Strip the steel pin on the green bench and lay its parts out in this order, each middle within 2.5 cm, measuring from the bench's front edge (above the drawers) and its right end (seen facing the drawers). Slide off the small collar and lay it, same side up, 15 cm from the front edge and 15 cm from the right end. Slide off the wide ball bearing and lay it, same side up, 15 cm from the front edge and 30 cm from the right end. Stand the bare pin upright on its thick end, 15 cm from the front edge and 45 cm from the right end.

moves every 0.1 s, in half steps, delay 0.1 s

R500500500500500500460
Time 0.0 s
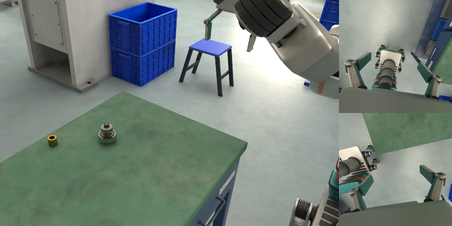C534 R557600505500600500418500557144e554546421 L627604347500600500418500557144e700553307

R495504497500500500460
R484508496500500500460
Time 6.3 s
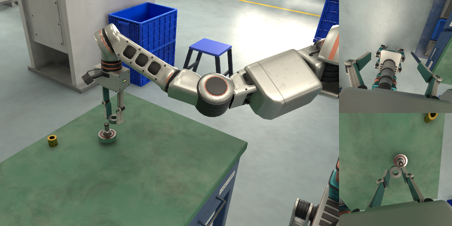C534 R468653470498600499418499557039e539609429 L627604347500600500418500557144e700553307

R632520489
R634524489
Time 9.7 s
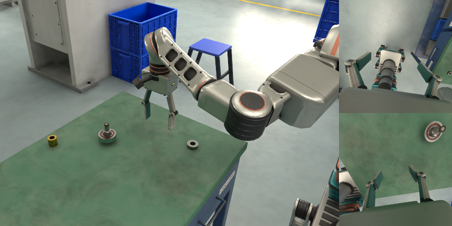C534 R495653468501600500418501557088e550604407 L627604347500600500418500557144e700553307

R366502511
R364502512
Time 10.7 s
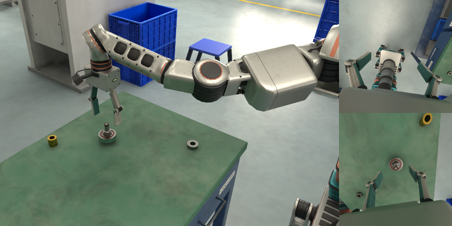C534 R457653471501600501418501557088e534602442 L627604347500600500418500557144e700553307

hold
hold
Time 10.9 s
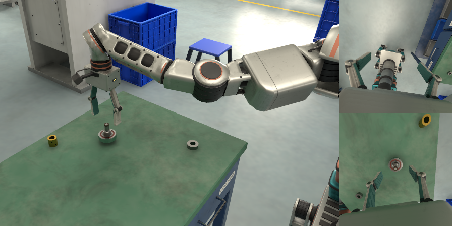C534 R456653471500600500418500557088e534602442 L627604347500600500418500557144e700553307

R498512501
R500526500
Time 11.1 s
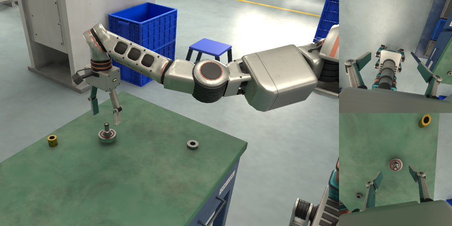C534 R456653471500600500418500557088e534602441 L627604347500600500418500557144e700553307

R500552500
R500572500
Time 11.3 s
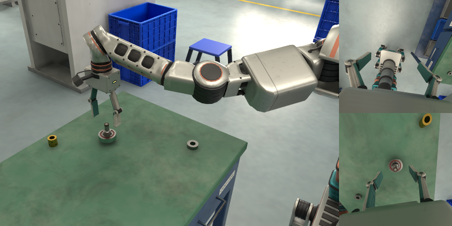C534 R456655471500600500418500557088e534603442 L627604347500600500418500557144e700553307

R498578501499500502500
R498570501
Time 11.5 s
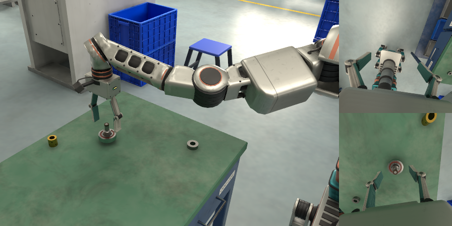C534 R456662471500600500418500557088e534606442 L627604347500600500418500557144e700553307

R498552501
R500536500
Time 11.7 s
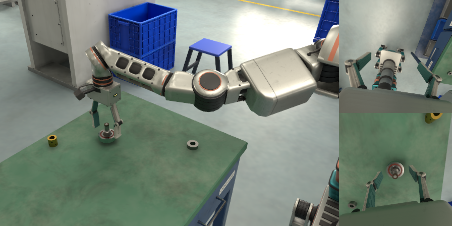C534 R456668471500600500418500557088e535610442 L627604347500600500418500557144e700553307

R500522500
hold
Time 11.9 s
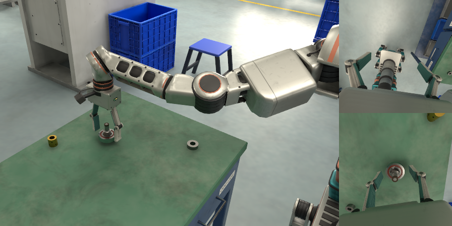C534 R456671471499600500418500557088e535612442 L627604347500600500418500557144e700553307

hold
R500500500500500500460
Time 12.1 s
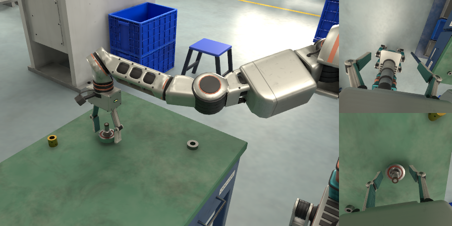C534 R456671471499600500418500557088e536612442 L627604347500600500418500557144e700553307

R500500500500500500460
R500500500500500500460
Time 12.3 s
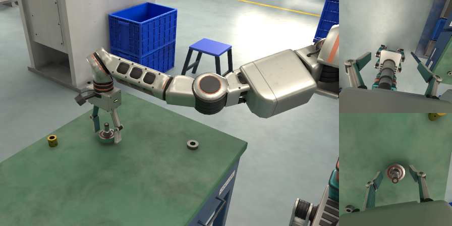C534 R456671471499600500418500557087e536612442 L627604347500600500418500557144e700553307

R500500500500500500460
R500500500500500500460
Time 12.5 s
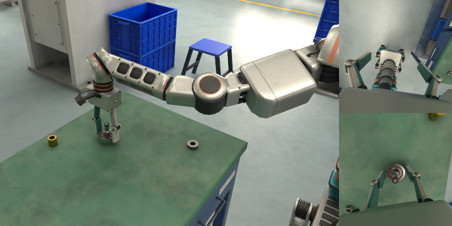C534 R456671471499600500418500557061e536612442 L627604347500600500418500557144e700553307

R500500500500500500490
R500498500500500500490
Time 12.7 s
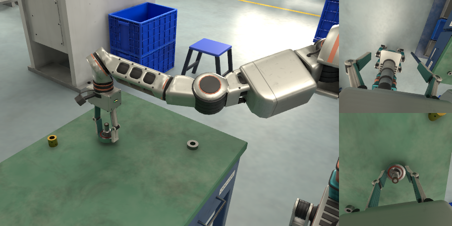C534 R456671471499600500418500557061e536612442 L627604347500600500418500557144e700553307

R500488500500500500490
R500474500
R500456500
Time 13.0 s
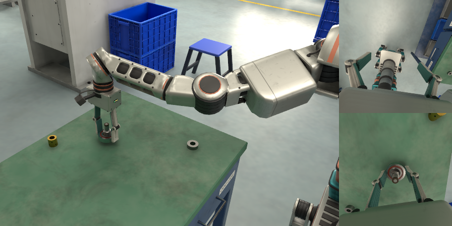C534 R456671471499600499418500557061e535612442 L627604347500600500418500557144e700553307

R500440500
R500430500
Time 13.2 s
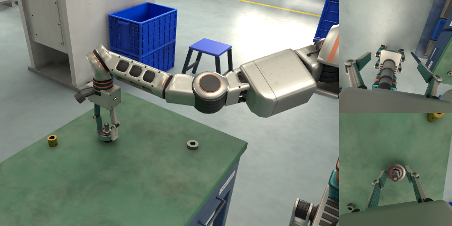C534 R456668471499600500418500557061e535611442 L627604347500600500418500557144e700553307

R500428500
R501438502
